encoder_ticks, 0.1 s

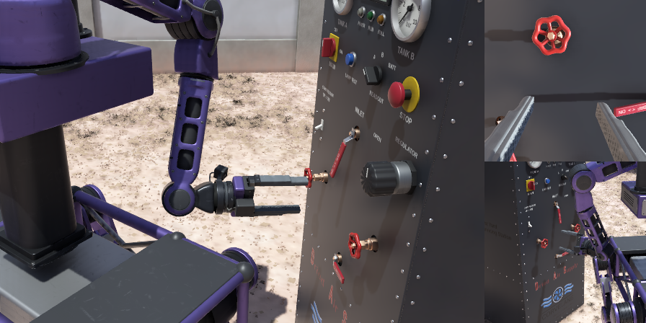R joints -88 105 -8 98 -134 99 -50, 254 399 573, 71 70 -4, 24 -18 95, 72. Torso joints 65. Camera 654 -389 1056, -51 75 -42, 82 57 3
1042,3246,1956,3168,520,3170,1475,72,65

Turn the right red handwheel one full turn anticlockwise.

1069,3232,1941,3213,481,3160,1802,72,65
